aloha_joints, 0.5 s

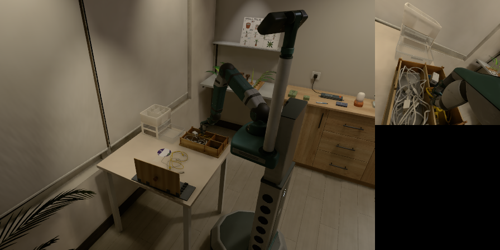R joints 23 57 116 -29 14, 535 -175 103, 7 13 -99, 83 -56 -1, 0, tips 13 39 125, 23 46 124, 6 49 126. Torso joints 757. Base. Camera -329 1239 1151, 50 -70 -51, -82 -58 0
[0.397, 0.991, 2.018, -0.512, 0.244, 0.00, 0.013, 0.039, 0.125, 0.023, 0.046, 0.124, 0.006, 0.049, 0.126, 0.757, 0.000, 0.000, 0.000]

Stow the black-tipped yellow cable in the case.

[0.458, 1.003, 1.953, -0.448, 0.061, 0.00, 0.016, 0.055, 0.119, 0.021, 0.041, 0.122, 0.005, 0.040, 0.121, 0.757, 0.000, 0.000, 0.000]
